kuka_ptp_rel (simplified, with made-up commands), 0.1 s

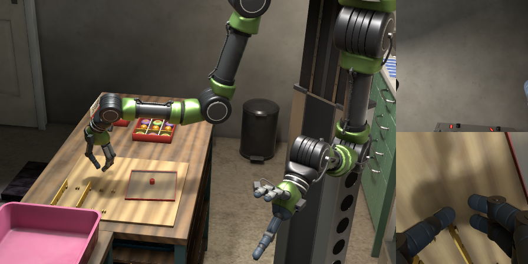R joints 26 8 89 -19 -68 -146, 494 -457 79, -6 8 -100, -52 85 10, 13, tips 0 -16 145, 12 15 147, -12 15 147. L joints 20 -15 135 0 -69 0, 530 383 363, 94 34 0, 0 0 -100, 126, tips 0 75 145, 12 -74 147, -12 -74 147. Torso joints 708. Base. Camera 1175 1027 1023, -53 -72 -45, -81 58 3

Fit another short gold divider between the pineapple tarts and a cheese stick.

R: PTP_REL {A1 -1.97, A2 1.88, A3 -2.81, A4 0.42, A5 1.25, A6 -0.78}
